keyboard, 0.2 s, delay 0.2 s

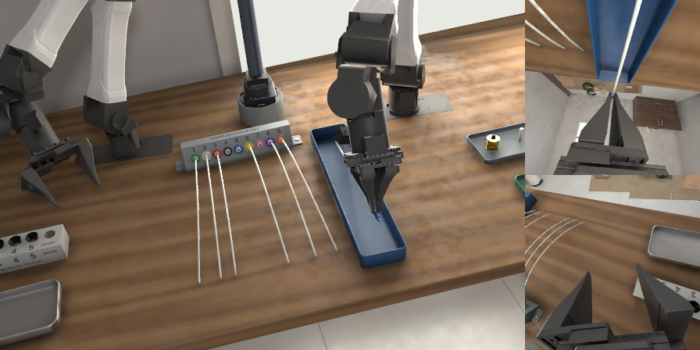R -398 625 749, 44 68 -58, -78 -4 -63, 75. L 96 653 677, 7 81 -58, 100 -2 9, 6. Camera 1542, -8 64 76, 99 12 0

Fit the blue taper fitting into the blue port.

L> a15 r14 w13 i1 e12 l4 x6
